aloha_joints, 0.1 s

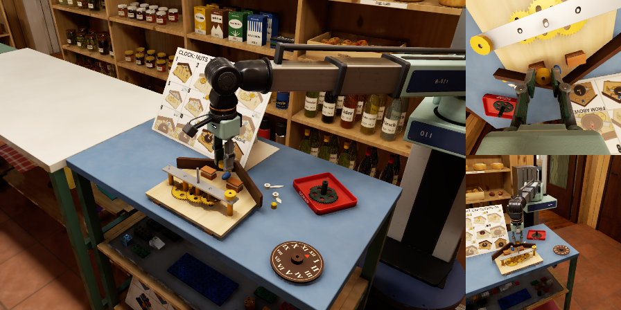R joints 34 96 158 158 0 -96 -20, 687 -435 108, 0 0 -100, -26 -97 0, 27. Torso joints 584. Base. Camera 1303 66 621, -67 -52 -53, -61 79 0
[0.600, 1.675, 0.158, 0.158, 0.001, -1.677, -0.341, 0.28, 0.584, 0.000, 0.000, 0.000]

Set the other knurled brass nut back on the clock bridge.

[0.635, 1.684, 0.189, 0.189, 0.000, -1.686, -0.490, 0.20, 0.584, 0.000, 0.000, 0.000]
